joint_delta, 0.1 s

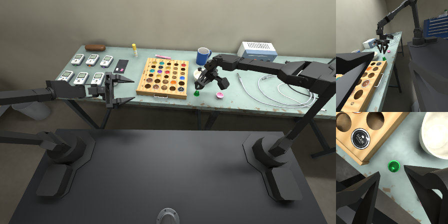R joints 39 14 98 4 54 166, 411 -171 926, 16 20 -97, 78 -62 0, 46. L joints 33 -19 146 113 53 21, 257 161 1060, 16 -98 -11, -89 -9 -45, 66. Camera -137 1 1493, 55 1 -84, 1 -100 0

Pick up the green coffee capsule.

R501509500500490500500
